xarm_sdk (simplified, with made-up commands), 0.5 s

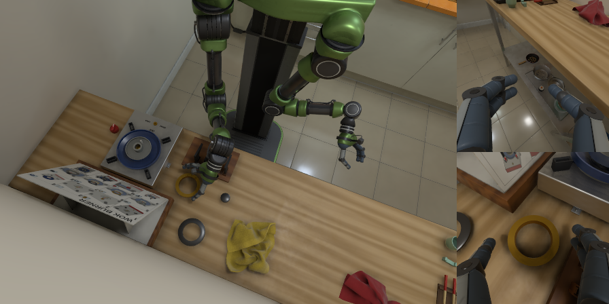R 581 -139 57, 33 -58 -74, -83 -56 7, 124, tips 0 -71 145, 12 70 146, -12 70 147. L 240 518 41, 53 63 -57, 76 -65 0, 50, tips 0 34 145, 12 -33 147, -12 -33 147. Base. Camera 866 75 1190, -38 -9 -92, -33 94 4
right.set_servo_cartesian([581.3, -139.1, 57.0, 174.6, -41.7, -52.4])
right.set_gripper_position(833)
right.move_thumb(0.0, -70.8, 145.4)
right.move_index(11.5, 69.9, 146.5)
right.move_middle(-11.5, 69.9, 146.8)
left.set_servo_cartesian([240.2, 517.6, 41.2, -179.6, -55.0, 49.4])
left.set_gripper_position(334)
left.move_thumb(0.0, 33.8, 145.2)
left.move_index(11.5, -32.9, 146.7)
left.move_middle(-11.5, -32.9, 146.7)
base.move(0.0, 0.0, 0.0)

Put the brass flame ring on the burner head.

right.set_servo_cartesian([584.1, -144.7, 41.6, 174.7, -41.6, -52.3])
right.move_thumb(0.0, -70.4, 145.8)
right.move_index(11.5, 70.5, 146.2)
right.move_middle(-11.5, 70.2, 147.0)
left.set_servo_cartesian([240.2, 517.6, 41.2, -179.5, -55.1, 49.4])
left.set_gripper_position(335)
left.move_thumb(0.0, 33.7, 145.3)
left.move_index(11.5, -32.5, 146.1)
left.move_middle(-11.5, -32.5, 146.1)
base.move(0.0, -0.1, 0.0)
